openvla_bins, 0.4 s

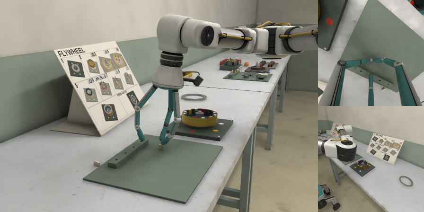R 2 89 898, -14 96 24, -36 18 -92, 39, tips 0 -16 200, 13 8 200, -40 24 199. Base. Camera 356, 0 -96 -26

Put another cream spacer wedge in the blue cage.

128 136 128 128 132 129 57 128 128 128 128 128 128 128 128 128 128 128 128
